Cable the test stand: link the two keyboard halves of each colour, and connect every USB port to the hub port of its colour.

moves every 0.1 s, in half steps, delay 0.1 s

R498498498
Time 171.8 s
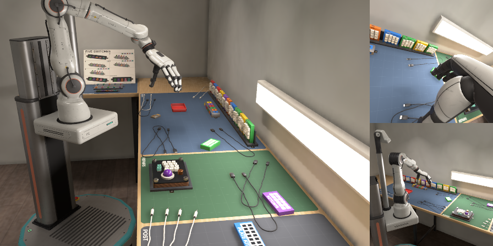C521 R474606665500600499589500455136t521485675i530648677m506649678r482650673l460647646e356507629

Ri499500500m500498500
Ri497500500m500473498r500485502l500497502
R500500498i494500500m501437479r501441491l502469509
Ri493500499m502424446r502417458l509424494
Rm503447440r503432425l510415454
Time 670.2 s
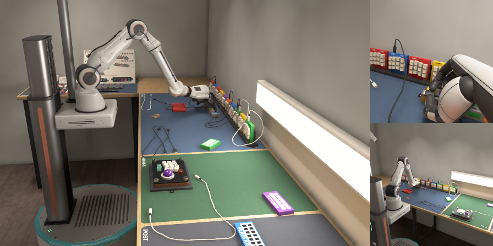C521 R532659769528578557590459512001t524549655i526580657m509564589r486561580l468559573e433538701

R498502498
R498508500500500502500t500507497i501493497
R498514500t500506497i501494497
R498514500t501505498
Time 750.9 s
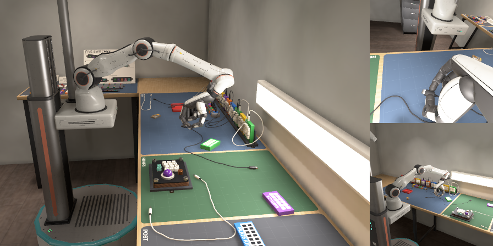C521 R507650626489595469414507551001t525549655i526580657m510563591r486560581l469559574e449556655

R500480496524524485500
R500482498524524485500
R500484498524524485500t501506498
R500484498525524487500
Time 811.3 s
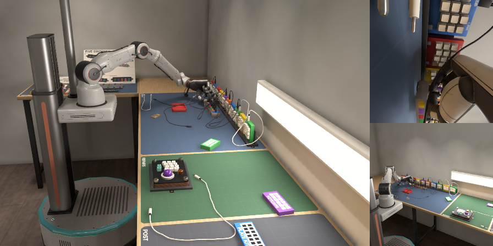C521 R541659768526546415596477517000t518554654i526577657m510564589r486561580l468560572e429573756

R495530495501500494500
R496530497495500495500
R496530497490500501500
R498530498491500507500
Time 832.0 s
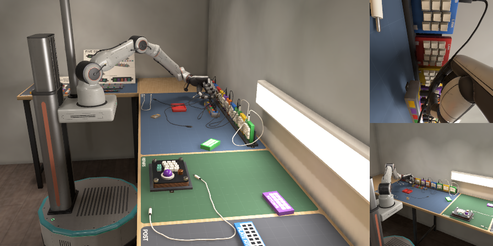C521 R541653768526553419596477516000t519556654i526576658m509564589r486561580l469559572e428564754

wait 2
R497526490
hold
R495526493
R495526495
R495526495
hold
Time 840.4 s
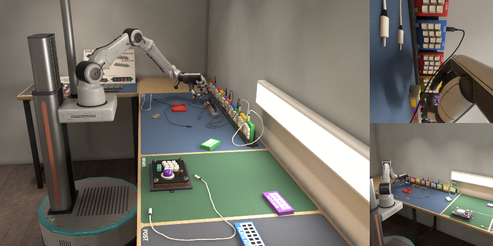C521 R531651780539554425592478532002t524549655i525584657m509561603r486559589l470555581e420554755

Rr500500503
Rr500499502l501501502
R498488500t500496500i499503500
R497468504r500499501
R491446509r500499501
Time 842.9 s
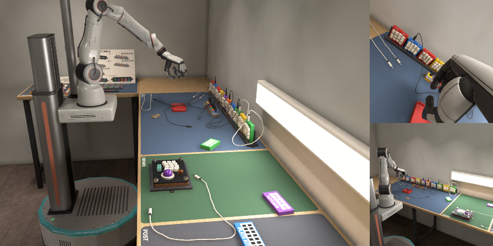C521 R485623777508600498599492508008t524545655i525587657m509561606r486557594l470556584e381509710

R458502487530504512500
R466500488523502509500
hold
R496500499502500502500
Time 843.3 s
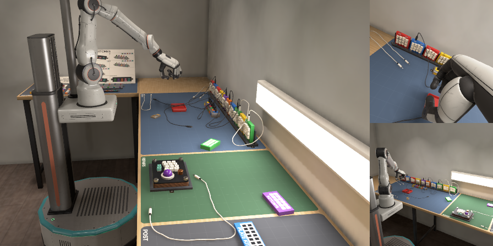C521 R476624776500598520600499504008t524545655i525587657m509561606r486557594l470556584e373507703

hold
R500500498
B500498500
B500491500
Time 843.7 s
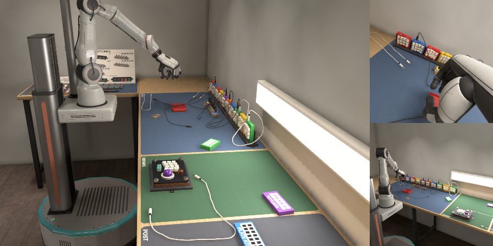C521 R476624776499598521600500504008t524545655i525587657m509561606r486557594l470556584e373507702

B500480500
B500469500
B501460500
B501452500
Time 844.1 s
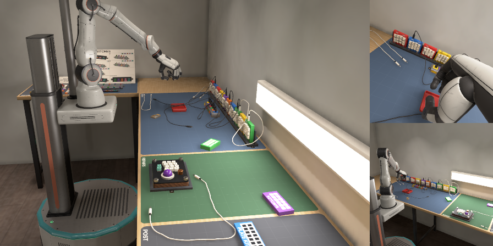C521 R477624769499598520600500504008t524545655i525587657m509561606r486557594l470556584e374507695

B501445499
B501439499
B501436500
B501434500
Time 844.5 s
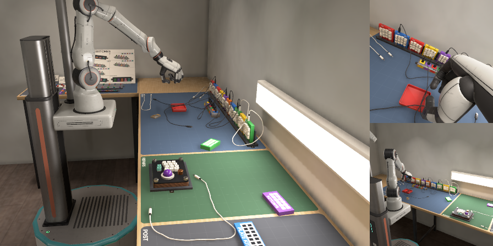C521 R480624745499598520600500504008t524545655i525587657m509561606r486557594l470556584e377507672

B500434499
B500435499
B501439500
B501444500
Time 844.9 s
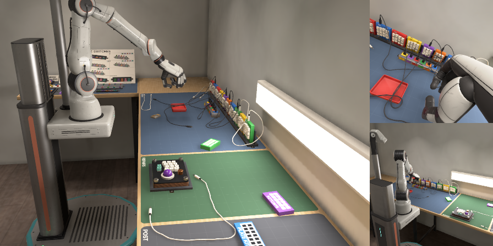C521 R484624716499598521600500504008t524545655i525587657m509561606r486557594l470556584e381507643

B501451500
B501460499
B501468500
B500478500
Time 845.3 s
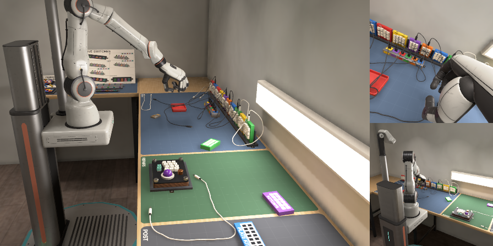C521 R487624694499598521600500504008t524545655i525587657m509561606r486557594l470556584e384507621

B500489500
hold
hold
hold
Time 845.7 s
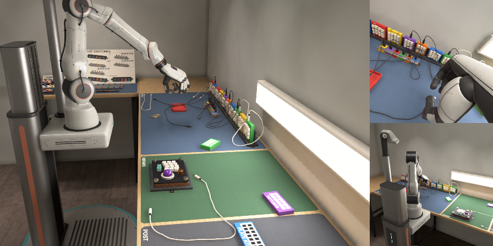C521 R488624688499598521600500504008t524545655i525587657m509561606r486557594l470556584e385507615

hold
R499498494
R505496479500502498500
R513492460501506496500
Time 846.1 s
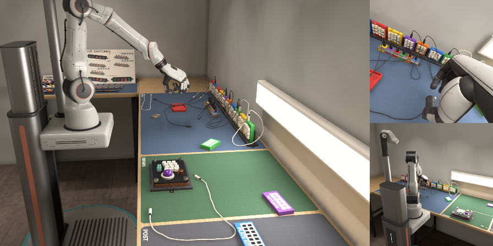C521 R488624688499598521600500504008t524545655i525587657m509561606r486557594l470556584e385507615

R518488437503504492500
R522486419502502488500
R522486406500502486500
R522488400500502484500
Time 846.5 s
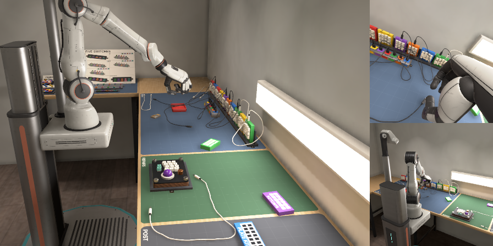C521 R492622676505597522600494501008t524545655i525587657m509561606r486557594l470556584e380507611

R519490397498502484500
R519490393498504486500
R517488393498506488500
R513490396497506488500
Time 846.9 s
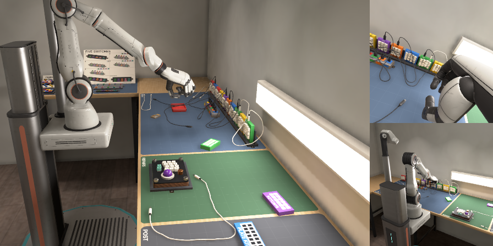C521 R497620654516596522599483500008t524545655i525587657m509561606r486557594l470556584e372507608

R511490396497506490500
R509492396497506492500
R507494396497508494500
R507496392496508497500
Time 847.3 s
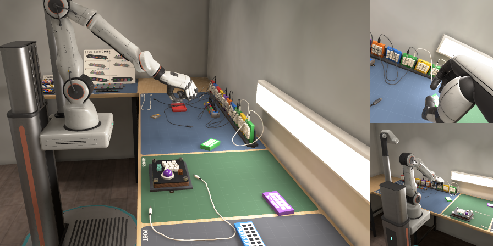C521 R500619632524595520597476497008t524545655i525587657m509561606r486557594l470556584e368507609

R505498395496506497500
R503500393498508496500
R501502393498508498500
R501502395496506501500
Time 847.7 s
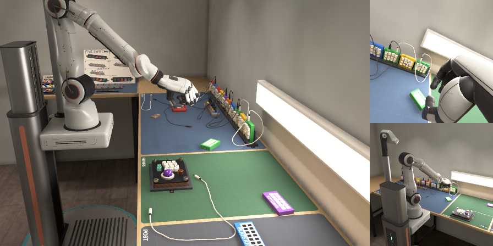C521 R501619608528594518596473492008t524545655i525587657m509561606r486557594l470556584e369507612

R499504393498506502500
R497506396
R495506394498504502500
R493508394499504504500
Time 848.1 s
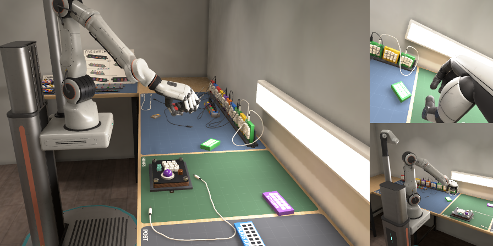C521 R501620585527595517596474489008t524545655i525587657m509561606r486557594l470556584e377507611

R491508394501502504500
R491510396501502504500
R489512397501500504500
R487512397503498506500
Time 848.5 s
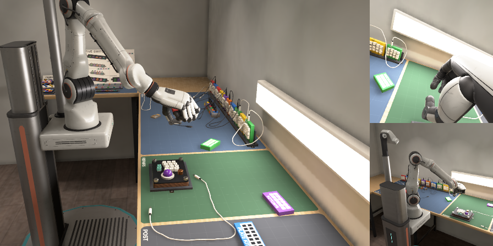C521 R499622562525595518596477488008t524545655i525587657m509561606r486557594l470556584e387507603

R485514397503498506500
R483514397501498506500
R481516398501496506500
R479518400501494504500
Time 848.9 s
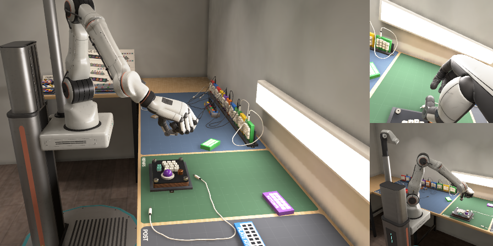C521 R495625539521596521598481489008t524545655i525587657m509561606r486557594l470556584e395511590

R479520400501494504500
R477520400501494506500
R476520402499492506500
R474522403497492506500
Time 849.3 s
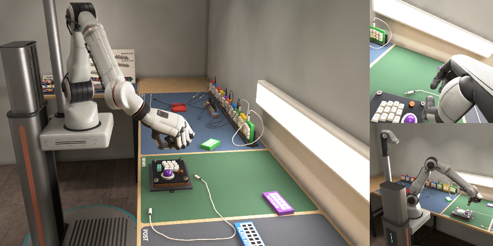C521 R490630517516596524599485494008t524545655i525587657m509561606r486557594l470556584e401518573

R474524405497494508500
R472526405497494508500
R470528407497492506500
R468530409497492508500
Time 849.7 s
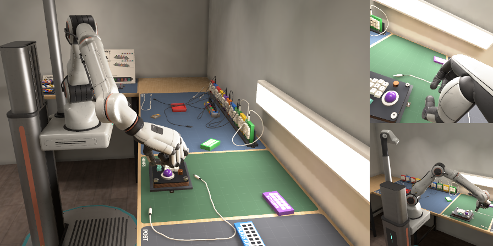C521 R484636495509597524600491500008t524545655i525587657m509561606r486557594l470556584e405529557

R469534411495492509500
R469538413495494509500
R468544419495498507500
R469546427495500505500
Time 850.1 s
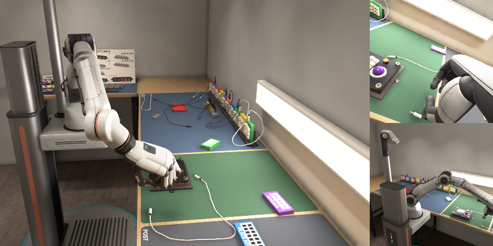C521 R476643475501597523600497506008t524545655i525587657m509561606r486557594l470556584e406544543

R475544447496502502500
R484540468498504502500
R492524487
hold
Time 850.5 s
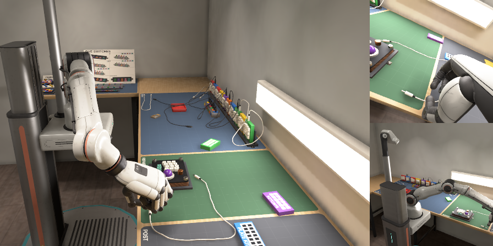C521 R470654462499598522600500505008t524545655i525587657m509561606r486557594l470556584e406558534

hold
hold
hold
R501500504
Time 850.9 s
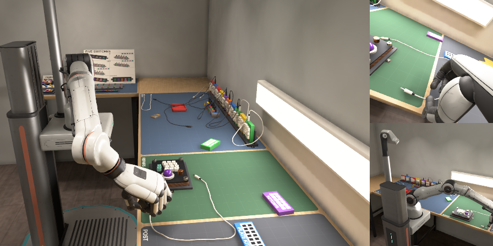C521 R470655462499598521600500505008t524545655i525587657m509561606r486557594l470556584e406558534

R503500506
R503498506
hold
hold
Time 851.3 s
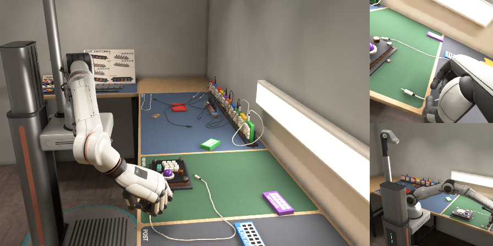C521 R471655462499598521600500505008t524545655i525587657m509561606r486557594l470556584e406558534

R495510525
R494522547500498500500
R493530557500496500500
R492532551500496500500
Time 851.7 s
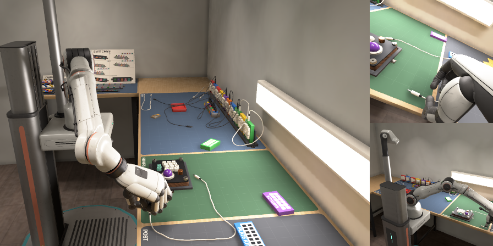C521 R470658469499598521600500506008t524545655i525588657m509561606r486557594l470556584e406554537

R495534537500496500500
R497534523500496500500
R500530512
R499522506
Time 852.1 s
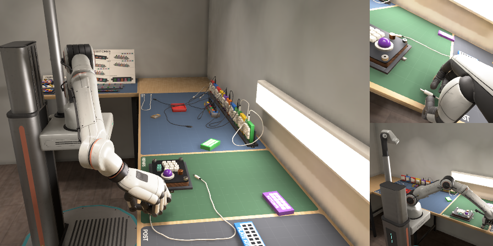C521 R469666476498598521600500509008t524545655i525587657m509561606r486557594l470556584e406551538

R501512504
R500508502
hold
hold
Rt500503500i500497500
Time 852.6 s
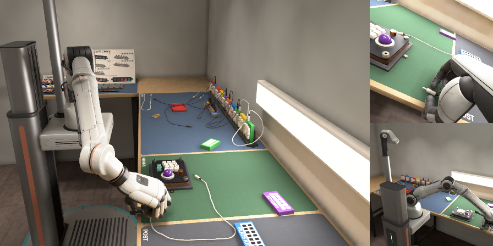C521 R469668476498598521600500509007t524546654i525587657m509561606r486557594l470556584e406552538

Rt500505500i500495500
hold
R498502502t500503500i501495500
Rt500502500i501495500
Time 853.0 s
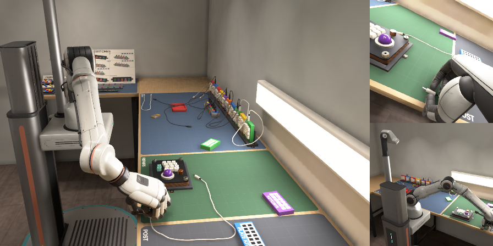C521 R469669476498598521600500509001t525550654i525584656m509561605r486557594l470556584e406552538

hold
Rt500503500i500495500
Rt500503501
Rt500503501i500499501
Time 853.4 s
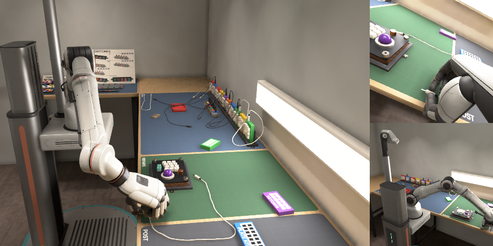C521 R469669476498598521600500509000t525552654i526578657m509561605r486557594l470556584e406552538

Rt500500499i500499499m500501500r500500499
Rt500502498i500496497m500500496r500501496l500501497
Rt500504497i501494496m500500495r500500496l501500496
Rm500500495r500500496l501501496
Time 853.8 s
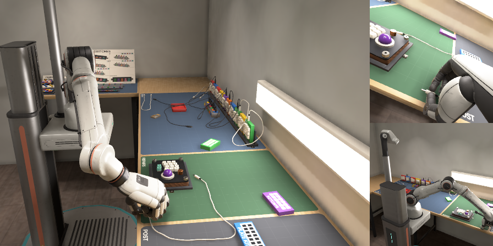C521 R469669476498598521600500509000t525553653i526577656m509562603r486558591l470556583e406552537

Ri501495499m500500495r500500496l501501496
Rt500504499i500496499m500500496r500500496
Rm500500496r500501496l500501497
Rm500500496r500501496l500501497
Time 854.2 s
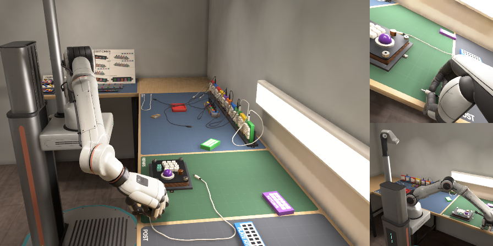C521 R469669476498598521600500509000t525553653i526577656m509562597r486557586l470557578e406552537

Ri501496498m500501496l500501497
R500494502m500501500r499501499l500499500
R500486502m500500503r499501502l500499502
R502474502498500498500t501506498i501495498m500500504r500500503l500499503
